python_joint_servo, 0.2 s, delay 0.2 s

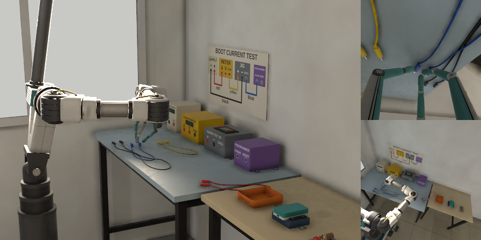R joints 97 21 -88 106 103 -62 -92, 524 180 35, -18 51 -84, -97 6 24, 16, tips 0 -26 199, 8 5 200, -8 5 200. Torso joints 220. Base. Camera -212 -2165 695, 37 90 -22, 93 -38 0
arm.servo_j([1.700, 0.371, -1.542, 1.846, 1.791, -1.081, -1.600])
arm.gripper.move(0.016)
arm.move_thumb(0.000, -0.026, 0.199)
arm.move_index(0.008, 0.005, 0.200)
arm.move_middle(-0.008, 0.005, 0.200)
torso.move(0.220)
base.move(0.000, 0.000, 0.000)

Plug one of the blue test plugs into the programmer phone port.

arm.servo_j([1.672, 0.373, -1.560, 1.848, 1.757, -1.061, -1.602])
arm.gripper.move(0.017)
